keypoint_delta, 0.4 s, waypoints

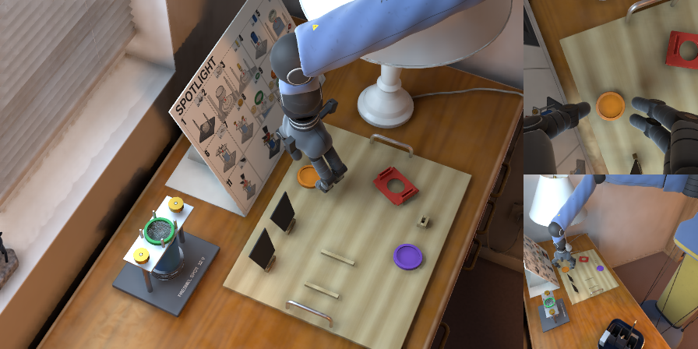R 84 1415 1036, 11 99 9, 67 0 -75, 64, tips 0 -44 170, 15 42 171, -15 42 172. Base. Camera 2222, -1 81 58, 100 1 0

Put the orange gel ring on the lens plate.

R501516500504500495497500503t500504498i500497500m500497500 B500500500
